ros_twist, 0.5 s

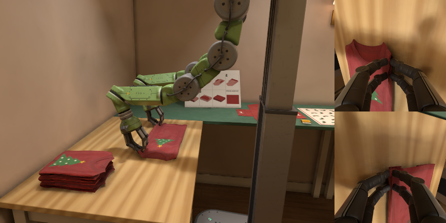R 471 -182 23, -37 -4 -93, -92 -10 37, 0, tips 19 -6 147, 18 10 147, -18 10 147, -18 -6 147. L 439 175 23, -37 -4 -93, 92 9 -37, 0, tips 18 6 146, 18 -10 147, -18 -10 147, -18 6 147. Base. Camera 58 1087 467, 26 -93 -27, -96 -27 -1

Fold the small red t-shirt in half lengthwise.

right_twist: {linear: {x: 0.003, y: 0.002, z: 0.007}, angular: {x: 0.01, y: -0.01, z: 0.00}}
right_gripper: {position: 0.069}
right_thumb: {thumb_x: 0.000, thumb_y: -0.121, thumb_z: 0.027}
right_index: {index_x: 0.000, index_y: 0.140, index_z: 0.045}
right_middle: {middle_x: 0.000, middle_y: 0.140, middle_z: 0.046}
right_ring: {ring_x: 0.000, ring_y: -0.143, ring_z: 0.046}
left_twist: {linear: {x: 0.003, y: 0.000, z: 0.007}, angular: {x: 0.00, y: -0.02, z: 0.00}}
left_gripper: {position: 0.069}
left_thumb: {thumb_x: 0.000, thumb_y: 0.123, thumb_z: 0.030}
left_index: {index_x: 0.000, index_y: -0.136, index_z: 0.045}
left_middle: {middle_x: 0.000, middle_y: -0.141, middle_z: 0.047}
left_ring: {ring_x: 0.000, ring_y: 0.144, ring_z: 0.047}
cmd_vel: {linear: {x: 0.000, y: 0.000}, angular: {z: 0.000}}
